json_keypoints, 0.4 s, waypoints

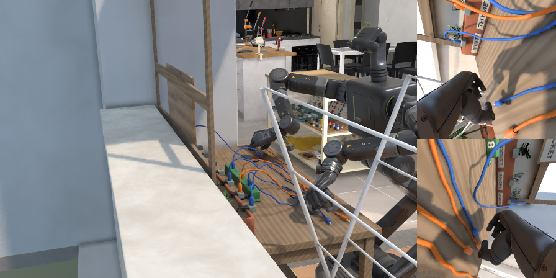R 458 -309 33, 0 -74 -67, 100 0 0, 12, tips 17 28 106, 18 66 108, 6 43 74, -10 40 66, -21 39 59. L 505 433 32, -4 58 -81, -100 -8 -1, 16, tips 17 -25 106, 17 -70 108, 6 -43 74, -10 -40 66, -22 -39 59. Base. Camera 1185 1647 685, -23 -93 -27, -97 25 -4
{"right": {"points": [457.3, -220.0, 113.4, 441.9, -309.1, 32.8, 473.9, -309.0, 32.9], "thumb": [17.1, 27.7, 106.4], "index": [17.7, 65.9, 107.7], "middle": [6.2, 43.4, 73.8], "ring": [-9.7, 40.4, 65.5], "little": [-21.3, 39.2, 59.3]}, "left": {"points": [510.4, 363.8, 129.4, 487.2, 431.8, 31.7, 523.2, 434.9, 31.9], "thumb": [16.6, -25.4, 106.5], "index": [17.0, -69.5, 107.6], "middle": [6.4, -43.5, 73.7], "ring": [-10.0, -39.9, 65.9], "little": [-21.7, -39.2, 59.3]}, "base": [0.0, 0.0, 0.000]}

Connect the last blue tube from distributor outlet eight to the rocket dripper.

{"right": {"points": [457.7, -220.2, 113.0, 442.4, -309.2, 32.5, 474.1, -309.1, 32.6], "thumb": [16.8, 27.4, 106.5], "index": [17.5, 66.4, 107.7], "middle": [6.1, 43.2, 73.3], "ring": [-9.8, 40.9, 65.1], "little": [-21.1, 39.2, 59.3]}, "left": {"points": [496.6, 349.8, 115.3, 473.1, 435.5, 33.1, 506.2, 438.2, 33.1], "thumb": [16.9, -26.6, 106.0], "index": [17.2, -65.7, 107.3], "middle": [6.4, -43.5, 74.7], "ring": [-10.0, -40.2, 66.4], "little": [-20.7, -39.3, 59.3]}, "base": [0.1, -0.1, 0.000]}
